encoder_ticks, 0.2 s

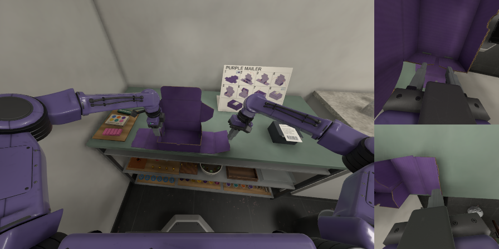R joints 97 54 75 93 -41 -93 65, 510 -227 926, -13 27 -95, -7 -96 -26, 0. L joints 116 29 52 90 -44 -78 -24, 549 153 938, 3 -1 -100, -100 7 -3, 49. Torso joints 745. Base. Head 0 49. Camera 123 -1 1459, 66 0 -75, 0 -100 0
3147,2662,2906,3106,1577,994,2792,0,3371,2381,2634,3066,1551,1159,1772,49,745,0,0,2048,2048,2602

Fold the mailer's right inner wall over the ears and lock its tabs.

3092,2663,2899,3027,1614,1007,2685,0,3351,2372,2630,3049,1550,1162,1764,51,745,0,0,2048,2049,2602
